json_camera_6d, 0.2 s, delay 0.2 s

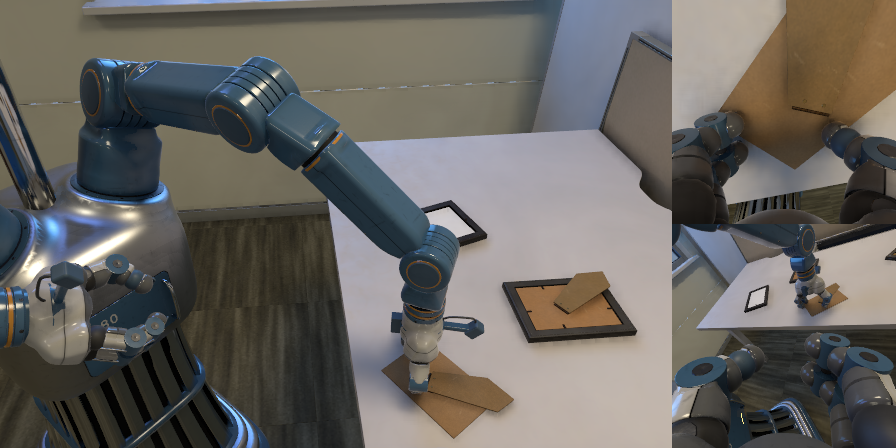R -225 94 601, 77 2 63, 33 84 -42, 32, tips 0 -28 116, 15 27 117, -15 27 117. L 130 219 839, 2 79 61, -13 60 -79, 64, tips 0 43 113, 15 -42 115, -17 -44 115. Camera 712, -1 -79 -61
{"right": {"position": [-0.225, 0.094, 0.601], "rotation": [0.543, -0.536, -0.647, 0.329, 0.844, -0.423], "gripper": 0.032, "thumb": [0.000, -0.028, 0.116], "index": [0.015, 0.027, 0.117], "middle": [-0.015, 0.027, 0.117]}, "left": {"position": [0.130, 0.219, 0.839], "rotation": [0.992, 0.064, -0.110, -0.126, 0.603, -0.787], "gripper": 0.064, "thumb": [0.000, 0.043, 0.113], "index": [0.015, -0.042, 0.115], "middle": [-0.017, -0.044, 0.115]}}

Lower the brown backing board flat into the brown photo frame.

{"right": {"position": [-0.226, 0.094, 0.601], "rotation": [0.543, -0.536, -0.647, 0.330, 0.844, -0.423], "gripper": 0.032, "thumb": [0.000, -0.028, 0.116], "index": [0.015, 0.027, 0.117], "middle": [-0.015, 0.027, 0.117]}, "left": {"position": [0.149, 0.218, 0.818], "rotation": [0.992, 0.065, -0.108, -0.126, 0.602, -0.789], "gripper": 0.053, "thumb": [0.000, 0.038, 0.110], "index": [0.015, -0.037, 0.111], "middle": [-0.015, -0.037, 0.111]}}
